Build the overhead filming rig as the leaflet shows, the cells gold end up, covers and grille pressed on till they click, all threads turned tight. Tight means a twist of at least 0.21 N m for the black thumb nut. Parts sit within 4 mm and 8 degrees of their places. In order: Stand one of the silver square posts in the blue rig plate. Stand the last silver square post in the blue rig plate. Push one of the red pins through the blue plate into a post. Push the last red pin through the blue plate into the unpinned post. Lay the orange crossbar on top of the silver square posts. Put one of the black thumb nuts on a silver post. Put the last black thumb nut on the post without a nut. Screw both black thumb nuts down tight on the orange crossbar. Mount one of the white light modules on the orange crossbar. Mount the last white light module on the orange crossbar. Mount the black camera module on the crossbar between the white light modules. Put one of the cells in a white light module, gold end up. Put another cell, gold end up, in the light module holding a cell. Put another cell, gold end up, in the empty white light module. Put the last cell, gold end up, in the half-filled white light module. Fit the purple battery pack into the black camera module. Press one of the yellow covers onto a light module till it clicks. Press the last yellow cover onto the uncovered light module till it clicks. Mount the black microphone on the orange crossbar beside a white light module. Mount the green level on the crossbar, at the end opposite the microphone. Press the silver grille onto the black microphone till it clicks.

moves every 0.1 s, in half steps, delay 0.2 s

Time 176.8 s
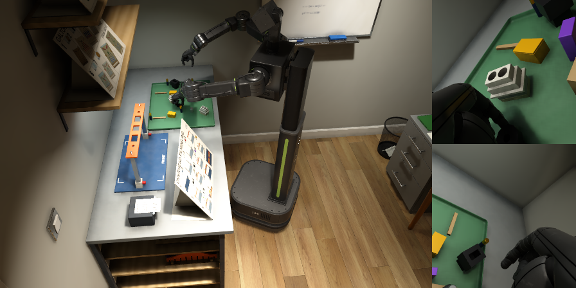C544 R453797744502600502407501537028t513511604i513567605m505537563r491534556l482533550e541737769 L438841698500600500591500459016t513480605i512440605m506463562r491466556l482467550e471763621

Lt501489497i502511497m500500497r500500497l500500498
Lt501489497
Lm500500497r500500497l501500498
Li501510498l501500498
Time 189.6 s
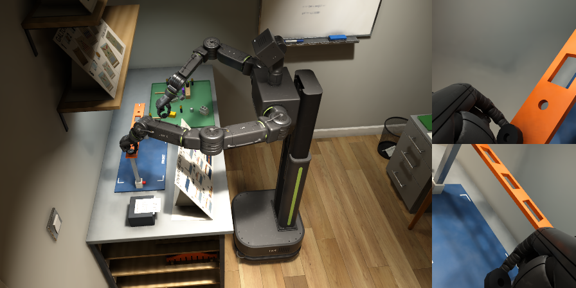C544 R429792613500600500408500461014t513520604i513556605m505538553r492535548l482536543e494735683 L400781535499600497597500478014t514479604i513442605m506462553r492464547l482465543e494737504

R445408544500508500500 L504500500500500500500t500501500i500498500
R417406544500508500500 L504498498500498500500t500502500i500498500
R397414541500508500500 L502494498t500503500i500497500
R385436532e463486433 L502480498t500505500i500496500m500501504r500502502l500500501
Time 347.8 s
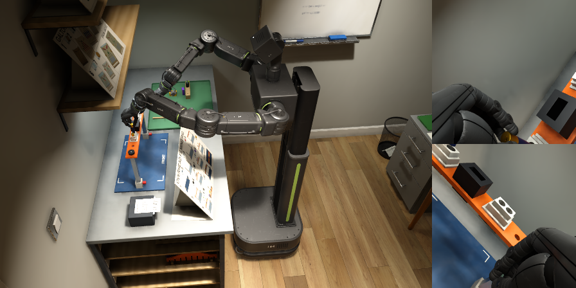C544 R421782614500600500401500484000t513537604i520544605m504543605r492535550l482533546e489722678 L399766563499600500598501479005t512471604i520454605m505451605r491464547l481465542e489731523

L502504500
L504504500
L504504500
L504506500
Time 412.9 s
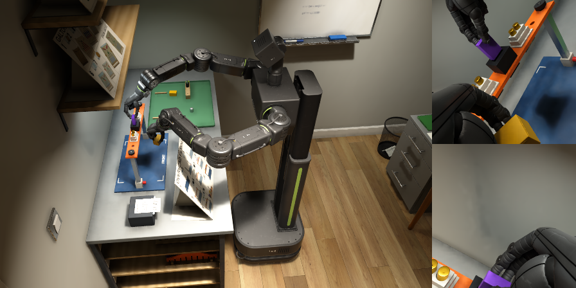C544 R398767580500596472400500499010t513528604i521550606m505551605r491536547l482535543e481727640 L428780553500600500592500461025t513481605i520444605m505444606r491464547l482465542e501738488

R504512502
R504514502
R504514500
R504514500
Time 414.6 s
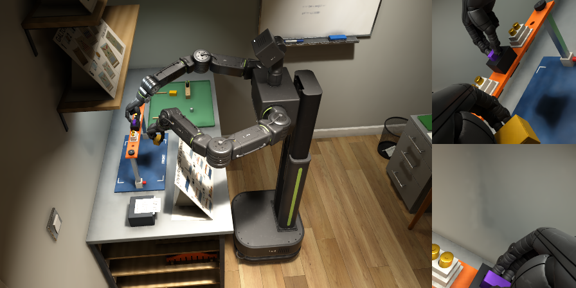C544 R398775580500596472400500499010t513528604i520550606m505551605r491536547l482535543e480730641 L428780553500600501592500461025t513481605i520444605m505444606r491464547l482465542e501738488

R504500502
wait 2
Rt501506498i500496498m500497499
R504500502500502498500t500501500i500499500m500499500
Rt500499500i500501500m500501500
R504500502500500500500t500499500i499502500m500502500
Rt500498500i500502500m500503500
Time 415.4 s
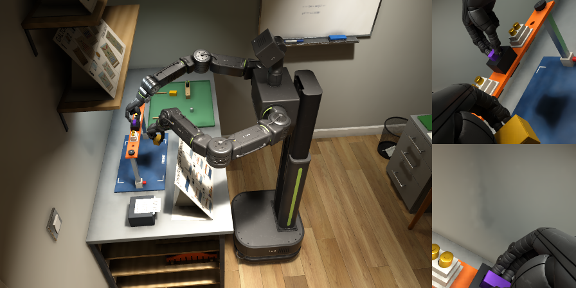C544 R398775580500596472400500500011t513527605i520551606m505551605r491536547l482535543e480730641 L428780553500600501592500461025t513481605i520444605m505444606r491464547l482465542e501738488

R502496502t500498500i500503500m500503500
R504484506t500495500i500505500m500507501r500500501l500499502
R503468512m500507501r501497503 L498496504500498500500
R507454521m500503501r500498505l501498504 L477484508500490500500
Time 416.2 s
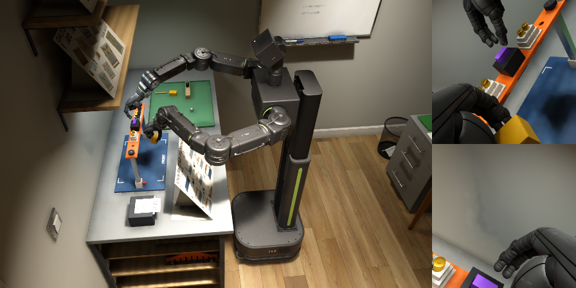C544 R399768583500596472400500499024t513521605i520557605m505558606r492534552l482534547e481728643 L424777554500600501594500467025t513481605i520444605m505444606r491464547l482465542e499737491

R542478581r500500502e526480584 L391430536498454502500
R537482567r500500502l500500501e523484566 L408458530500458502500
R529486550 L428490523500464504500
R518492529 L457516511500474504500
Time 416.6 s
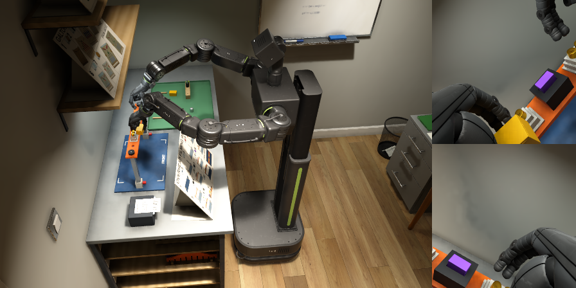C544 R404763595500596472400499500024t513521605i520557605m505558605r492533554l482534549e484723657 L406766559501600500599499490025t513481605i520444605m505444606r491464547l482465542e491732509

R511494513l501499501 L478530504
L492526499
L500516498t500488497i498507498
hold
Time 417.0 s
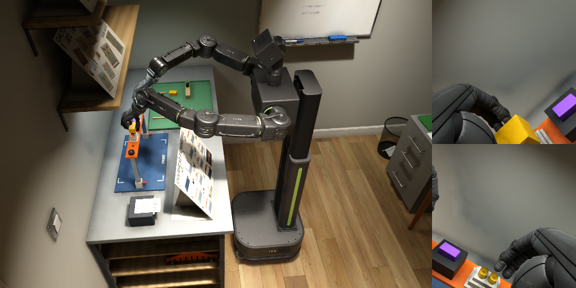C544 R406762601500596472400500499024t513521605i520557605m505558605r492533555l482533550e487722663 L399768562500600500600500504025t513481605i520444605m505444606r491464547l482465542e488733524

hold
hold
hold
hold
L504498496
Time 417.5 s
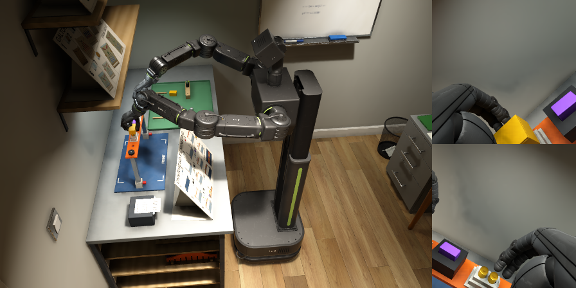C544 R407762601500596472400500499024t513521605i520557605m505558605r492533555l482533550e487722664 L399770562500600500600500504025t512481604i519444605m505444606r491464547l482465542e488734524

R502498496
hold
hold
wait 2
L504498498498500500500
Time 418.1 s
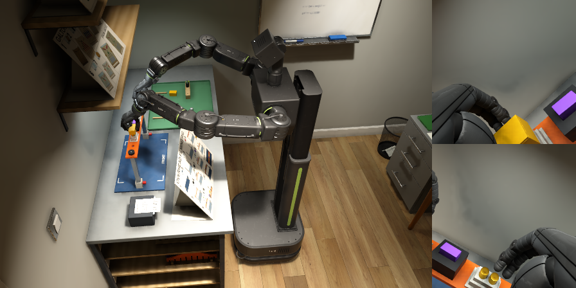C544 R406762600500596472400500499024t513521605i520557605m505558605r492533555l482533550e487722663 L399770561500600500600500504025t512481604i519444605m505444606r491464547l482465542e488734524

L504498498496500500500
L504502500494500502500
L504506500
L504512500
L504514498
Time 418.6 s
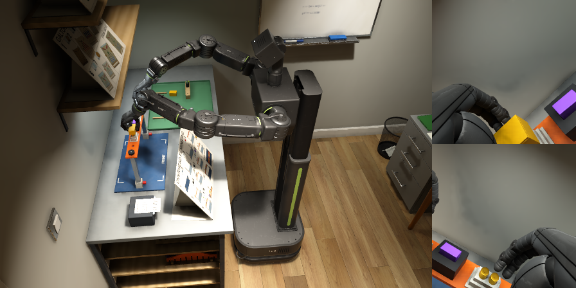C544 R406762600500596472400500499024t513521605i520557605m505558605r492533555l482533550e487722663 L399770561499600498600501504025t512481604i519444605m505444606r491464547l482465542e488734524

L504514498
L504514498
L504512498
L504512498
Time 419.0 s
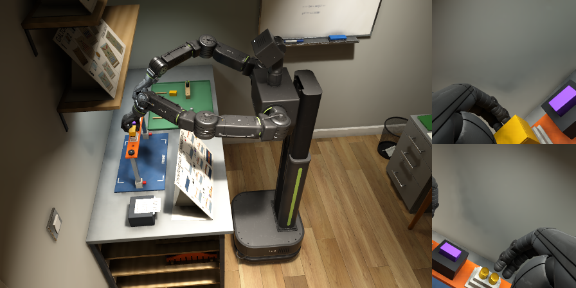C544 R406762600500596472400500499024t513521605i520557605m505558605r492533555l482533550e487722663 L399772561499600497600501504025t512481604i519444605m505444606r491464547l482465542e488735524

L502510498
L502512498e499500508
L504512498e498502506
L504516498
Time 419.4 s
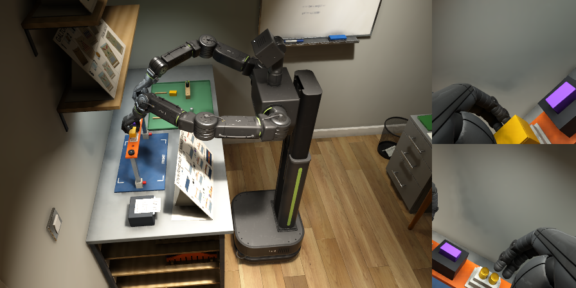C544 R406762600500596472400500499024t513521605i520557605m505558605r492533555l482533550e487722663 L398774561499600497600501504025t512481604i519444605m505444606r491464547l482465542e488736524

L504498498i499505499
L502496498
hold
hold
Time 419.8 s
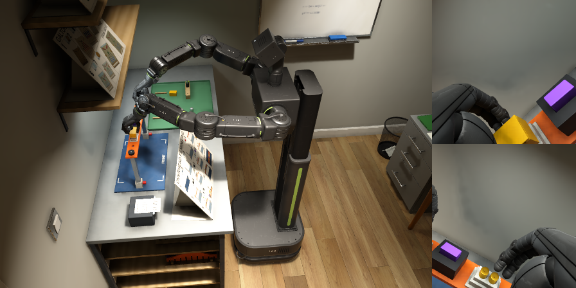C544 R407762600500596472400500499024t513521605i520557605m505558605r492533555l482533550e487722663 L399775561499600497600501504025t512482604i519444605m505444605r491464547l482465542e488735524

hold
hold
hold
hold
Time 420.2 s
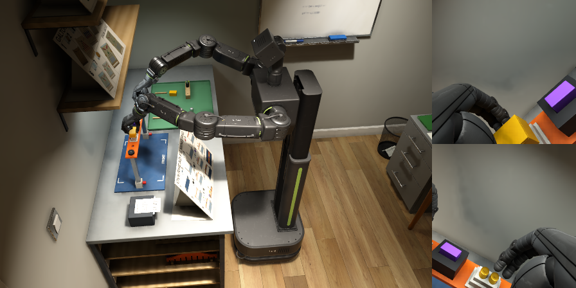C544 R406762600500596472400500499024t513521605i520557605m505558605r492533555l482533550e487722663 L398774561499600497600501504025t512481604i519444605m505444606r491464547l482465542e488735524

hold
L504492500
L504486500
L504480498
L504480498
hold
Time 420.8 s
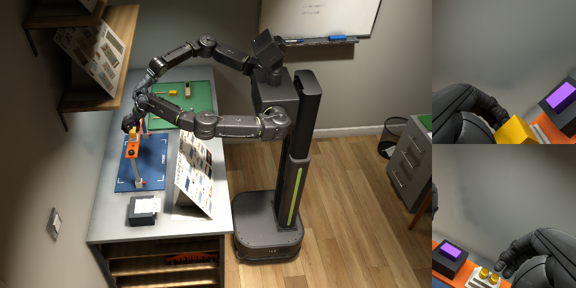C544 R406762600500596472400500499024t513521605i520557605m505558605r492533555l482533550e487721663 L398774561499600497600501504025t512481604i519444605m505444606r491464547l482465542e488735524

hold
hold
hold
L504498500500500498500
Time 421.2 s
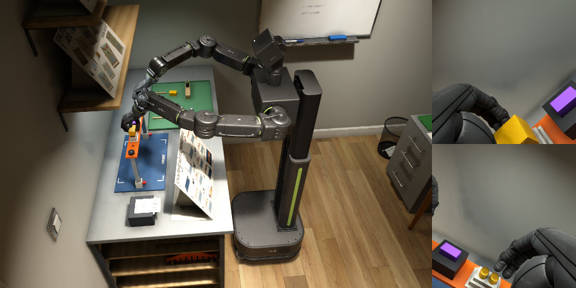C544 R406762600500596472400500499024t513521605i520557605m505558605r492533555l482533550e487721663 L398771561499600497600501504025t512481604i519444605m505444606r491464547l482465542e488734524

L504498500502500496500
L504498500503500492500
L502504500503500492500
L504508500
L504512498
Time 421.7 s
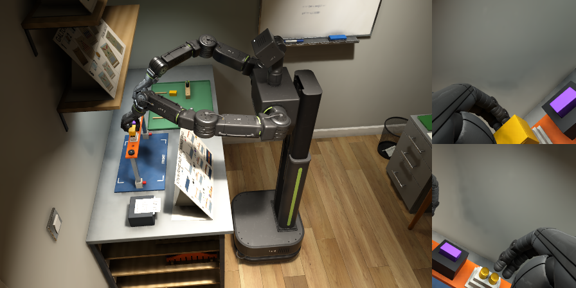C544 R406762600500596472400500499024t513521605i520557605m505558605r492533555l482533550e487721663 L398771561501600498600499504025t512481604i519444605m505444606r491464547l482465542e488734526

L504510498
L504508498
L504508498
L504508498
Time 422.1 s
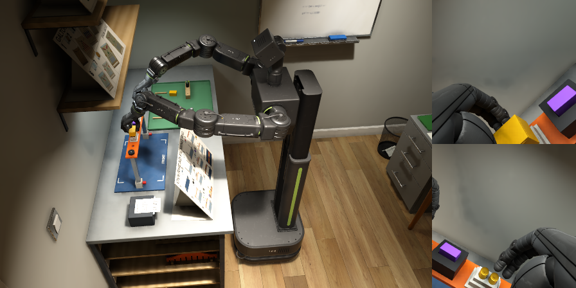C544 R406762600500596472400500499024t513521605i520557605m505558605r492533555l482533550e487721663 L398773562504600498600496504025t512481604i519444605m505444606r491464547l482465542e487735527

L504510498
L504512498
L504514498
L506512498
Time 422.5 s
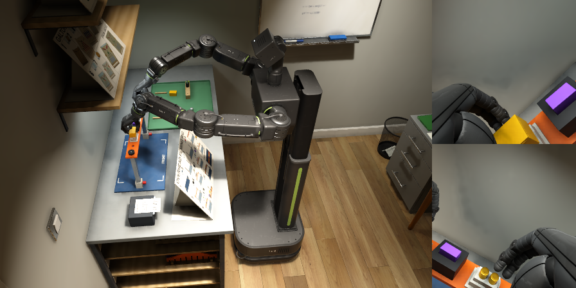C544 R406762600500596472400500499024t513521605i520557605m505558605r492533555l482533550e487721663 L398774561504600498600496504025t512481604i519444605m505444606r491464547l482465542e487736527

hold
hold
hold
hold
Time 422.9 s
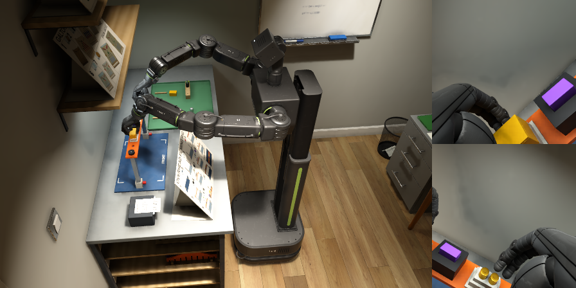C544 R406762600500596472400500499024t513521605i520557605m505558605r492533555l482533550e487721663 L398776561504600498600496504025t512481604i519444605m505444606r491464547l482465542e487737526

L502504498
L502508498t501482496i500509497m500508497
L504510500t501479494i500511497m500509496
L504512500m500509496
L504516500t501479494
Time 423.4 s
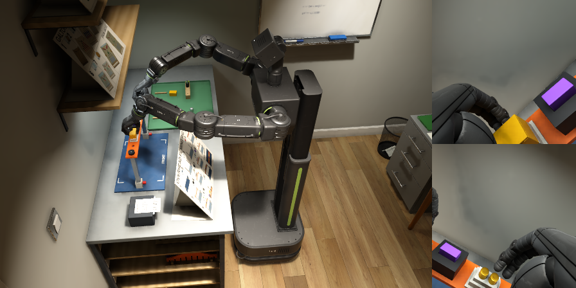C544 R406762600500596472400500499024t513521605i520557605m505558605r492533555l482533550e487721663 L398777561504600498600497504024t512481604i519444605m505444605r491464547l482465542e487737527

L502518498
L502518498
L502518498
L502512500
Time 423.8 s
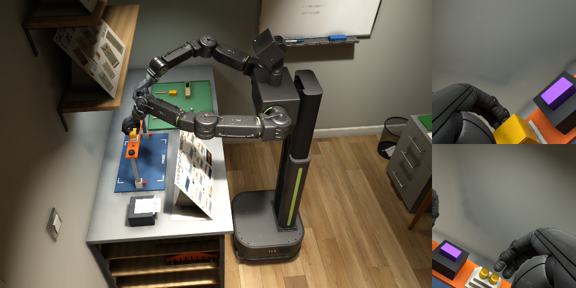C544 R407762600500596472400500499024t513521605i520557605m505558605r492533555l482533550e487722663 L399777561503600499600497504024t512480604i520444605m506444605r491464547l482465542e487737527

L502506500
L502502500
L502498498
L504498498t503479494i498511497
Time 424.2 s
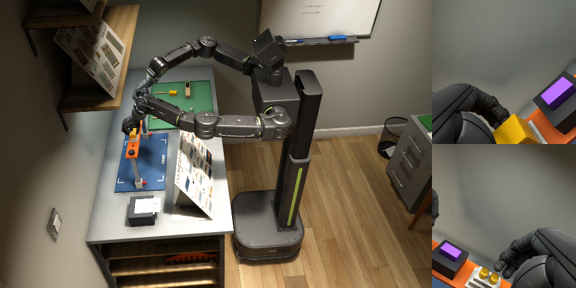C544 R407762600500596472400500499024t513521605i520557605m505558605r492533555l482533550e487722663 L398777561503600499600497504024t512480604i520444605m506444605r491464547l482465542e487737527

hold
hold
hold
L504504500
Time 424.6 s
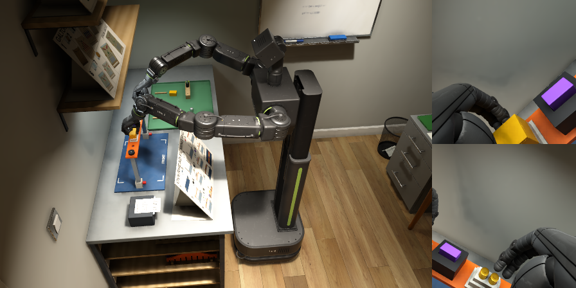C544 R406762600500596472400500499024t513521605i520557605m505558605r492533555l482533550e487722663 L398777561504600498600496504024t512481604i519444605m506444605r491464547l482465542e487737527

L504508500
L504512500
L504516498
L504520498
L502524498
L502524500
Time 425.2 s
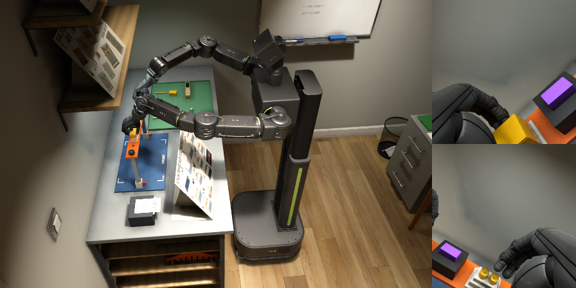C544 R407762600500596472400500499024t513521605i520557605m505558605r492533555l482533550e487722663 L399777561503600498600497504024t512480604i519444605m506444605r491464547l482465542e487737526

hold
L502514500
L502506500
L502498500
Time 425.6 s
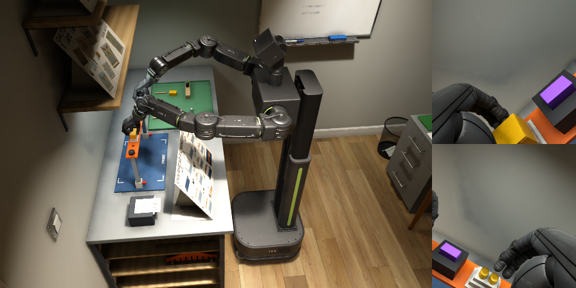C544 R407762600500596472400500499024t513521605i520557605m505558605r492533555l482533550e487722663 L399778561503600498600497504024t512480604i519444605m506444604r491464547l482465542e487738527

L502494500
L504492500
hold
hold
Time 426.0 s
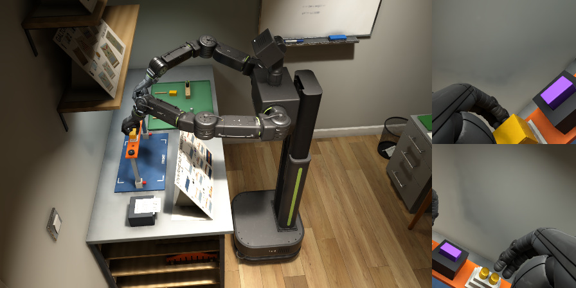C544 R406762600500596472400500499024t513521605i520557605m505558605r492533555l482533550e487722663 L398777561504600498600497504024t512481604i519444605m506444604r491464547l482465542e487738527

hold
Lt502479494i499510497m499510497
hold
hold
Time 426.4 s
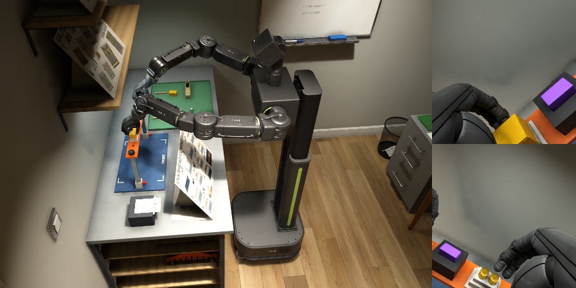C544 R406762600500596472400500499024t513521605i520557605m505558605r492533555l482533550e487721663 L398777562504600498600496504024t512481604i519444605m506444605r491464547l482465542e487737526

Lt501484496i500508498m499508497
L504498498500502500500t500495499i500503499m500503499
Lt500501500i500499500m500499500
L504498498500500500500t500501500i499498500
Lt500501500i500498500m500498500
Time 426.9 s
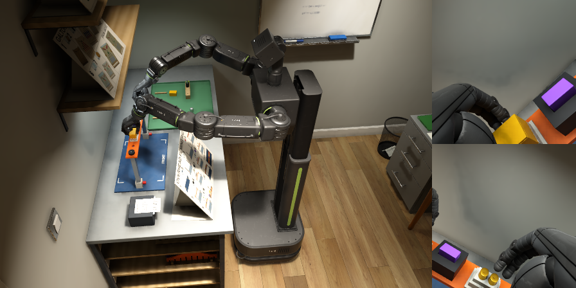C544 R406762600500596472400500499024t513521605i520557605m505558605r492533555l482533550e487721663 L398777562504600498600496504025t512481604i520444605m505444605r491464547l482465542e487737526

L506494498t500502500i500498500m500498500
L504480500t500505500i500494500m500494500r500501501l500500501
L504466500i500494500m500494500r500500503
L504450500t501502500m500495500r500500504l500501503
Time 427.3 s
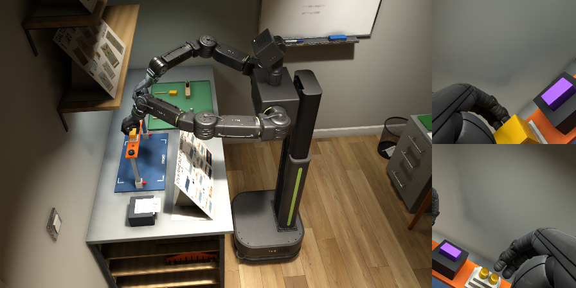C544 R406762600500596472400500499024t513521605i520557605m505558605r492533555l482533550e487721663 L398776562504600498600496504029t512483604i519441606m505441605r491464547l482465542e487737527

L508442501500504502500r500501502l501502505
L524438506498520504500t500501500i501497500m500497500r501502504
L543444509494538506500r500501504l500500503
L571480515491558507500r500501504l500500501e517488409
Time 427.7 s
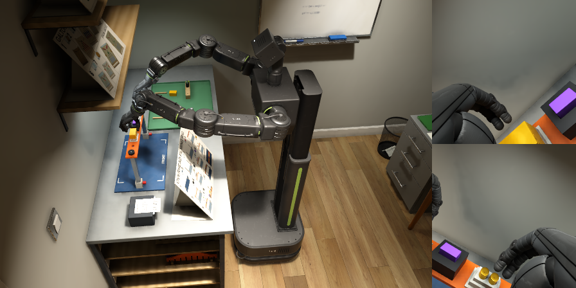C544 R406762600500596472400500499024t513521605i520557605m505558605r492533555l482533550e487721663 L398770562504600498600496503039t513487604i519436606m505435605r491465551l482466546e487734528

L597524519489572509500t500501500r500500502l500500501e522512385
L609560522489578509500e528532382
L611576522489578509500l500500501e527542398
L601576521489570507500
